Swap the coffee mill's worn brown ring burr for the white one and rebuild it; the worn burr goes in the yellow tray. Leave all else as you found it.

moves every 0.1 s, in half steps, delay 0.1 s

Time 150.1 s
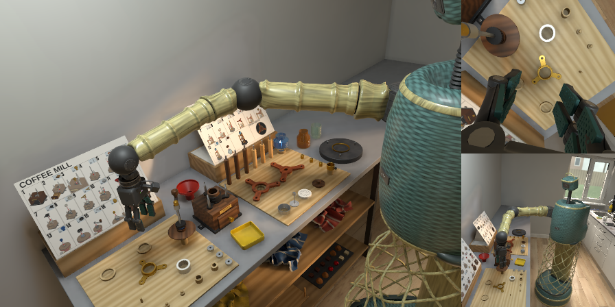C531 R409684462499600500471500404061e503614537

R576500588e543490618
R578502588e548492614
R580500588e554494611
R580502588e557496605
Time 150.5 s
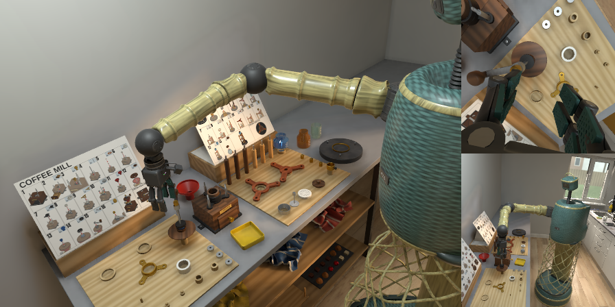C531 R426682480499600500471500404061e512610563

R578504590e561498600
R578504590e567498597
R578502588e570500593
R580506588e572504587
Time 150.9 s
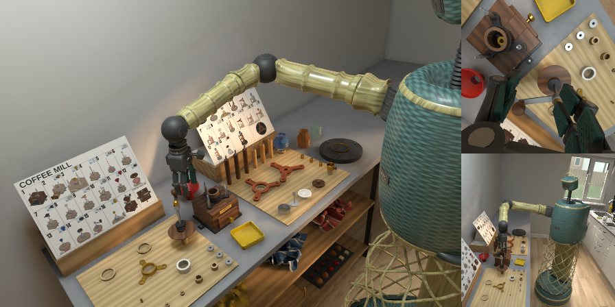C531 R442682499499600500471499404061e526609586

R575514585e573506581
R559536566e554518559
R539556546e534526537
R520556522e516524518
